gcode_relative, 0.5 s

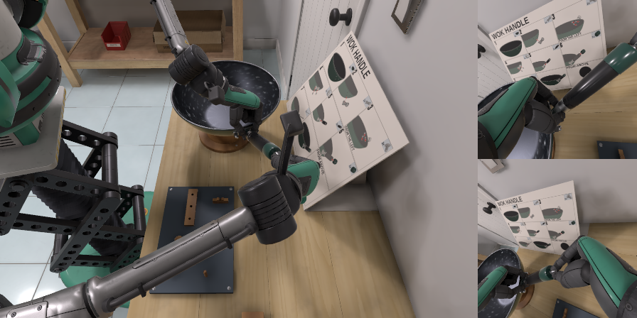R 511 -301 228, -4 86 -51, 93 -15 -33, 0, tips 11 42 124, 17 48 125, 7 45 63, -10 43 56, -22 42 51. L 499 -154 147, 4 -21 -98, -99 -11 -1, 0, tips 16 -38 122, 16 -54 125, 6 -45 63, -10 -44 55, -22 -42 50. Base. Camera 341 -603 646, 17 60 -78, 96 -29 -1

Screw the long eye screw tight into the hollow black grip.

T1 G91 G1 X-0.4 Y-0.1 Z0.1 A0.0 B2.0 C-1.5 S0.0
T1 M100 (thumb) 2.4 11.8 -6.5
T1 M100 (index) 2.5 -10.8 -6.1
